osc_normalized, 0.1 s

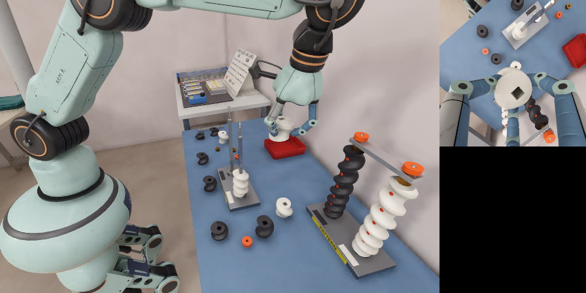R 443 -342 385, 2 25 -97, 100 4 3, 36, tips 0 -24 146, 23 14 145, -24 14 145. Base. Camera 112 -621 619, 41 72 -56, 84 -53 -7

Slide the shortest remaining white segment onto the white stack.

[0.000, 0.000, 0.000, 0.000, 0.000, 0.000, 0.71, 0.000, 0.000, 0.000, 0.000, 0.000, 0.000, 0.000, 0.000, 0.000, 0.020, 0.097, 0.000]
